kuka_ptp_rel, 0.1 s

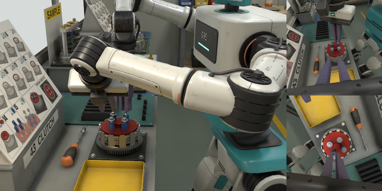R joints 109 11 -99 98 -72 83 -141, 392 12 129, 0 0 -100, 71 -70 0, 10. L joints 93 57 -83 92 -47 80 -67, 451 157 196, -15 -69 -71, -98 20 0, 20. Torso joints 356. Base. Camera 484 970 549, -14 -92 -37, -99 15 0

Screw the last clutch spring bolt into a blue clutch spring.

R: PTP_REL {A1 -0.24, A2 -0.02, A3 -0.19, A4 0.10, A5 -0.27, A6 -0.24, A7 0.09}
R: GRIP(6.0)
